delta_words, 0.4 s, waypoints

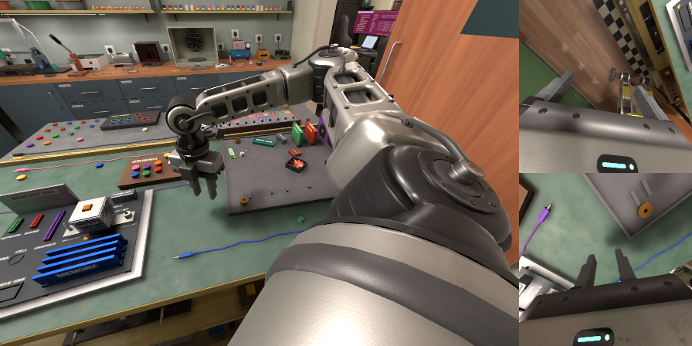R -142 358 349, 0 100 0, 96 0 -28, 35. L -499 121 -204, 0 100 0, 57 0 82, 110. Base. Head -55 40. Camera 438, 0 64 77, 100 0 0

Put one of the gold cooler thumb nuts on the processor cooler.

R right 96 down 31 away 24 ccw 5 L right 0 tipaway 0
